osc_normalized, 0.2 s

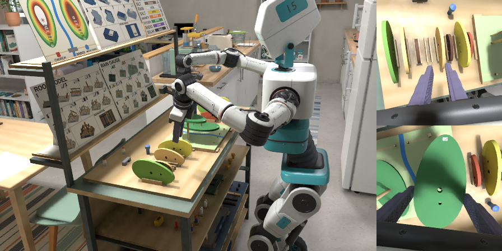R 501 65 1018, -1 4 -100, 42 91 3, 107. L 442 350 1037, 27 -29 -92, -6 -96 28, 26. Base. Camera 8 1482 1574, 30 -88 -38, -95 -31 -4

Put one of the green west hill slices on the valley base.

[0.010, 0.026, -0.041, -0.044, -0.014, 0.241, -0.52, 0.018, 0.278, -0.052, 0.200, 0.003, -0.003, 0.59, 0.000, 0.000, 0.000]
